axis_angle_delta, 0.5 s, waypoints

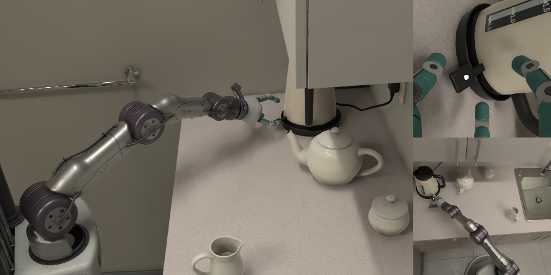R 710 265 71, 82 33 -47, 54 -72 44, 64, tips 0 -43 129, 32 19 129, -31 18 129. Camera 206 -1058 913, 19 82 -54, 96 -28 -9

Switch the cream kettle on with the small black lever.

position: -6.2 -2.5 6.5; rotation: -0.37 0.91 -0.20 0.1; gripper: 11.9; thumb: 0.0 -2.6 -0.6; index: 2.7 1.6 -0.6; middle: -2.9 1.6 -0.6
